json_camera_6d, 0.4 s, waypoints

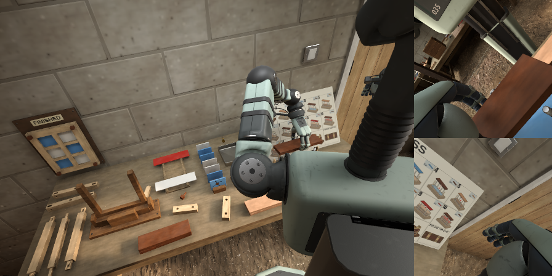R 643 -153 821, 12 78 61, 23 -62 75, 81, tips 13 -10 103, 18 89 104, 3 90 105, -11 90 102. L 390 26 882, 16 78 60, -27 -55 79, 50, tips 12 -4 105, 20 -66 105, 4 -66 105, -9 -36 47. Base. Camera 779, -12 -79 -61
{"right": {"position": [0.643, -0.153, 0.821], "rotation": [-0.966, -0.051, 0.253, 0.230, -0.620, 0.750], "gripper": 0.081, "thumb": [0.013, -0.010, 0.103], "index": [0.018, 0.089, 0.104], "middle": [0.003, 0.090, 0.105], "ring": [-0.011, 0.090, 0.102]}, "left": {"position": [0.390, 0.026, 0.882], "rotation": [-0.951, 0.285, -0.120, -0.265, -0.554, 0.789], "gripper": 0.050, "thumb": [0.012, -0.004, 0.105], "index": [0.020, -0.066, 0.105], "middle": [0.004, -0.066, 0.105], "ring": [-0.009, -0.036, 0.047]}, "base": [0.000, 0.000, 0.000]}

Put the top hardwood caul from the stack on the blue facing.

{"right": {"position": [0.643, -0.153, 0.821], "rotation": [-0.966, -0.050, 0.255, 0.230, -0.620, 0.750], "gripper": 0.081, "thumb": [0.013, -0.010, 0.103], "index": [0.018, 0.089, 0.104], "middle": [0.003, 0.090, 0.105], "ring": [-0.011, 0.090, 0.102]}, "left": {"position": [0.392, 0.036, 0.889], "rotation": [-0.951, 0.285, -0.120, -0.266, -0.554, 0.789], "gripper": 0.035, "thumb": [0.014, -0.024, 0.103], "index": [0.019, -0.057, 0.103], "middle": [0.005, -0.056, 0.103], "ring": [-0.009, -0.036, 0.047]}, "base": [0.000, 0.000, 0.000]}
